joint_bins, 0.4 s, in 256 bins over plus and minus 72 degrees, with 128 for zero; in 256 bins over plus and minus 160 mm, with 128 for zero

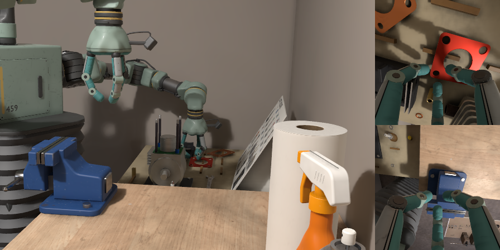R joints 123 18 -99 85 -98 116 -68, 481 -56 349, 0 0 -100, 11 -99 0, 22, tips 0 -19 146, 16 10 147, -16 10 146. L joints 112 102 -124 101 -133 98 -45, 261 631 29, -6 11 -99, 95 -29 -9, 33, tips 0 24 147, 21 -12 147, -21 -12 147. Torso joints 295. Base. Camera 1175 -776 494, -55 81 -21, 83 56 3

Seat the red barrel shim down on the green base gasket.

128 128 128 128 128 128 128 40 128 128 128 128 128 128 128 128 128 123 127 130 128 130 124 130 59 128 128 128 128 128 128 128 128 128 128 128 128 128
